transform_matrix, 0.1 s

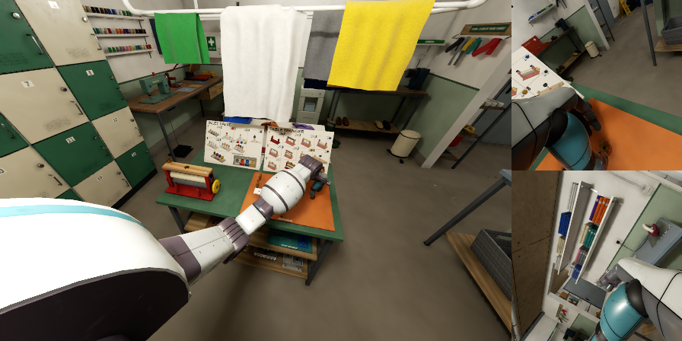R 396 -562 411, 91 39 15, 39 -92 3, 119, tips 21 -14 152, 30 130 154, 6 130 155. L 851 191 75, -2 0 -100, -99 10 2, 39, tips 22 -29 153, 30 -88 154, 5 -88 154. Base. Head 37 39. Camera 133 52 750, 62 47 -63, 61 -79 0
right matrix: -0.150 0.388 0.910 0.396 -0.027 -0.921 0.388 -0.562 0.988 0.034 0.149 0.411; gripper: 0.119; thumb: 0.021 -0.014 0.152; index: 0.030 0.130 0.154; middle: 0.006 0.130 0.155
left matrix: -0.100 -0.995 -0.019 0.851 -0.995 0.100 0.001 0.191 0.001 0.019 -1.000 0.075; gripper: 0.039; thumb: 0.022 -0.029 0.153; index: 0.030 -0.088 0.154; middle: 0.005 -0.088 0.154
base: 0.000 0.000 0.000
head: 0.653 0.679

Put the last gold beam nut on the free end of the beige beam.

right matrix: -0.150 0.388 0.910 0.396 -0.026 -0.921 0.388 -0.562 0.988 0.034 0.149 0.411
left matrix: -0.100 -0.995 -0.008 0.852 -0.995 0.100 0.000 0.193 0.001 0.008 -1.000 0.052; thumb: 0.021 -0.029 0.153; index: 0.029 -0.088 0.154
head: 0.651 0.679
